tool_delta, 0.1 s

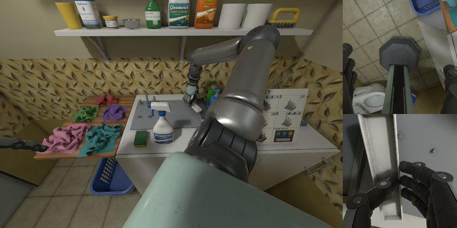R 130 489 645, -3 100 -1, -87 -3 -49, 0, tips 0 -9 144, 23 7 146, 0 7 146, -23 7 146. L -391 277 101, 0 100 0, 49 0 87, 126, tips 0 76 145, 23 -74 147, 0 -74 147, -23 -74 147. Base. Head -61 42. Camera 1409, 0 68 74, 100 0 0

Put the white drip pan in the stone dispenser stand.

R507474499500500517500t500510496i500495498m500495498r500494498 L500500500500500500500 B500500500
